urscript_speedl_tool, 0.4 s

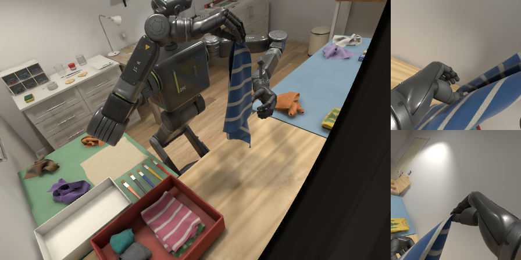R 85 232 650, 72 70 1, 70 -72 1, 0, tips 14 42 126, 20 51 126, 4 50 127, -12 47 122, -27 49 109. L 132 488 663, -70 0 -71, -71 0 70, 26, tips 15 -26 125, 21 -67 125, 4 -67 125, -12 -68 122, -27 -70 110. Base. Camera 1619, -11 64 76, 99 17 0

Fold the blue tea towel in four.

speedl(in_tool([-0.002, 0.000, 0.000, 0.00, 0.00, 0.00]), a=5) # right
rq_move(255) # right
set_thumb([0.000, 0.000, 0.000]) # right
set_index([0.000, 0.000, 0.000]) # right
set_middle([0.000, 0.000, 0.000]) # right
set_ring([0.000, 0.000, 0.000]) # right
set_little([0.000, 0.000, 0.000]) # right
speedl(in_tool([-0.001, 0.001, 0.057, 0.00, 0.00, 0.00]), a=5) # left
rq_move(187) # left
set_thumb([0.000, -0.004, 0.000]) # left
set_index([0.000, 0.003, 0.000]) # left
set_middle([0.000, 0.004, 0.000]) # left
set_ring([0.000, 0.003, 0.000]) # left
set_little([0.000, 0.005, 0.000]) # left
set_base([0.000, 0.000, 0.000])
